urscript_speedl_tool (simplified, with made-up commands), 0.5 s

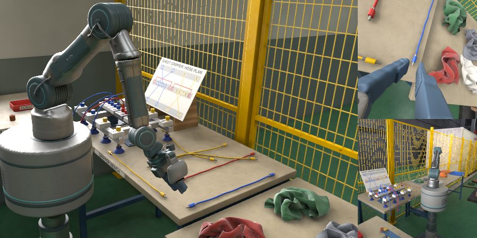R 37 663 1107, 56 82 11, 59 -29 -75, 20. Base. Camera 1599, 1 34 94, 100 -4 0

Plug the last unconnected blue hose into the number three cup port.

speedl(in_tool([0.010, 0.004, 0.074, -0.01, -0.01, 0.02]), a=5)
rq_move(198)
set_base([0.000, 0.000, 0.000])
